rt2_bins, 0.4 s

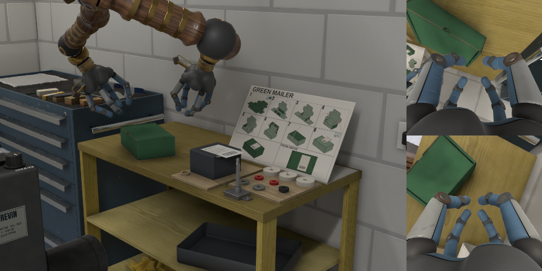R 750 -113 141, 0 47 -88, 84 -47 -25, 33, tips 0 -26 177, 26 0 177, 0 26 177, -24 0 177. L 615 98 143, 46 -32 -83, -56 62 -55, 60, tips 0 40 179, 40 0 179, 0 -39 179, -40 0 179. Base. Camera -746 -1324 573, 77 58 -27, 60 -80 0

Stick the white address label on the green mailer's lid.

0 106 81 151 138 130 123 206 128 124 131 134 128 131 128 134 131 121 128 131 143 123 139 128 137 123 177 128 128 128 128 128 128 128 128 128 128 128 128 128 128 128
